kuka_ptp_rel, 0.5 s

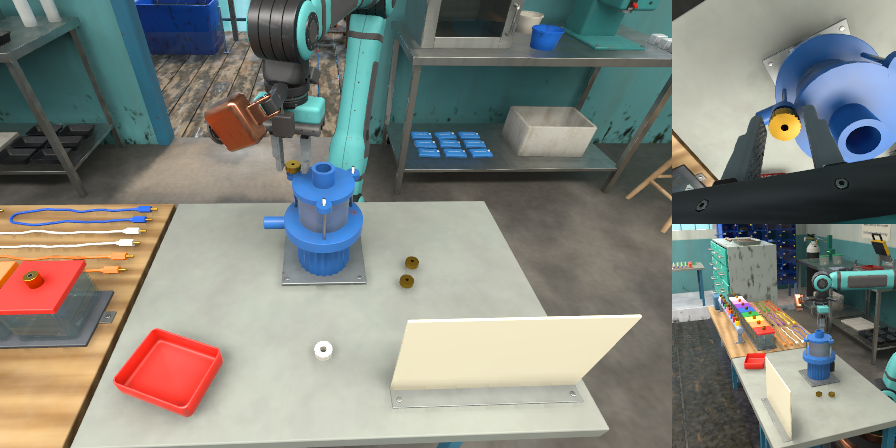R joints 20 -28 119 0 89 -8, 356 -107 219, 0 0 -100, 21 98 0, 36. Camera 927 -60 582, -75 4 -66, 4 100 2

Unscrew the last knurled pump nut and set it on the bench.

PTP_REL {A1 0.05, A2 -0.15, A3 0.01, A4 -0.01, A5 -0.24, A6 55.99}
